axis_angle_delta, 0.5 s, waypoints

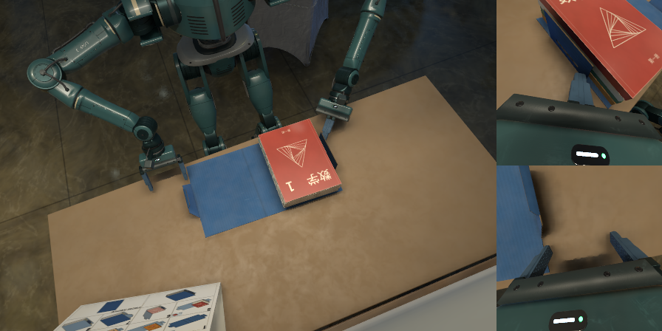R 427 -323 817, 45 -3 -89, -1 -100 3, 109. L 463 230 821, 57 -58 -58, -72 -70 -1, 0. Base. Camera 1018 -133 1878, -46 7 -89, 32 94 -9

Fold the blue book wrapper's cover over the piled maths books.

right position: 0.1 0.8 0.0; rotation: 0.18 0.83 -0.53 0.5; gripper: 11.0
left position: 0.0 0.0 0.1; rotation: -0.37 0.25 -0.90 0.1; gripper: 0.0
base: 0.1 0.0 0.0
